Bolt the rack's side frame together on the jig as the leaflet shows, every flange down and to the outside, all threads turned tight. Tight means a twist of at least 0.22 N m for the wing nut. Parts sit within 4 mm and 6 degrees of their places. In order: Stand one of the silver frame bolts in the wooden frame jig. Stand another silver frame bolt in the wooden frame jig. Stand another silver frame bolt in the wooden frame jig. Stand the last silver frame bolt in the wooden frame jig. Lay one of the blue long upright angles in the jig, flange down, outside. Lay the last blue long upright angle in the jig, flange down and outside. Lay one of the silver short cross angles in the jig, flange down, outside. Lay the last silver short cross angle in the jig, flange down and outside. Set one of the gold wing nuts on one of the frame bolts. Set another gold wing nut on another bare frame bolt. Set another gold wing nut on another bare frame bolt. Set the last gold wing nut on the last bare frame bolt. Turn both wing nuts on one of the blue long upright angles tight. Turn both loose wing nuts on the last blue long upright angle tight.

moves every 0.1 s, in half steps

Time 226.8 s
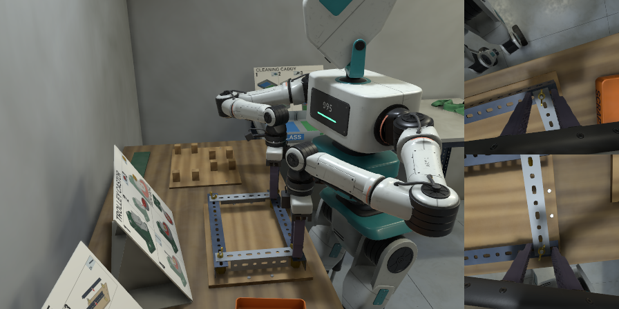C524 R528665546500600500506500600043e492608611 L535665471500600500505500400043e587601417

R500500500500382500500 L500500500500382500500
R500500500500382500500 L500500500500382500500
R500500500500380498500 L500500500502380500500e502500500
R500500500500380498500 L500500500502380500500
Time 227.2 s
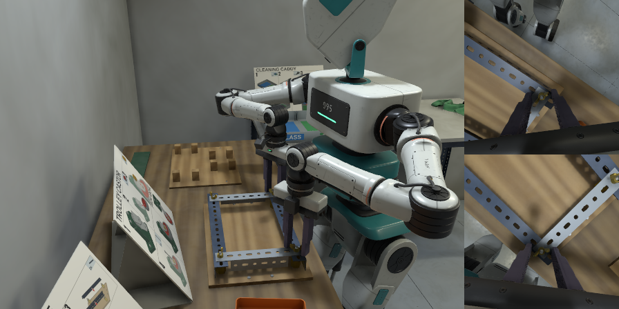C524 R528665546501600500426500567043e492606611 L535665471499600500582501442043e587602417

R500500500498382500500 L500500500500382500500
R500500500498382500500 L500502500500382498500
R500500500500382500500 L500500500502382500500
R500500500500382500500 L500500500500382500500e500500500
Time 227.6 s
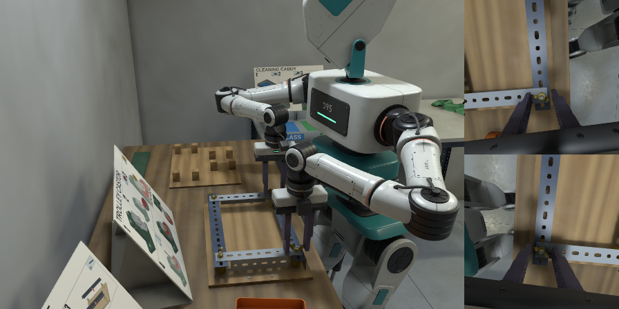C524 R528665546500600500401500484043e491605611 L535665471500600500596500527043e587604417

R500500500500382500500 L500500500500382500500
R500500500500382500500 L498500502500382500500
R500500500500380500500 L500500500500380500500
R500500500500380500500e498486502 L500500500500380500500e502500498
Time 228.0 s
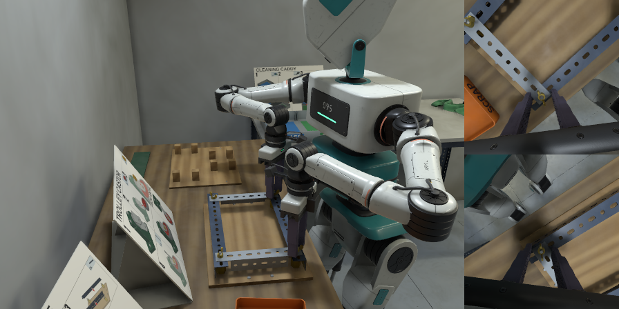C524 R528665546500600500451500413043e491603611 L535665471500600500539500592043e587604417

R500500500500382498500 L500500500500382500500
R500500500500382498500 L500500500500382500500
R500500500500382500500 L500500500500382500500
R500500500498382500500 L500500500500382500500
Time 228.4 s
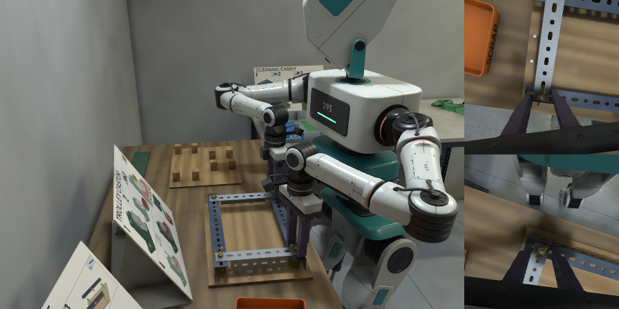C524 R528665546501600500537500407043e491601611 L535665471500600500453500588043e587605417

R500500500498382500500 L500500500500382500500e500500500
R498500500500382500500 L500500500500382500500
R500500500500380502500 L500500500500380500500
R500500500500380500500 L500500500502380500500
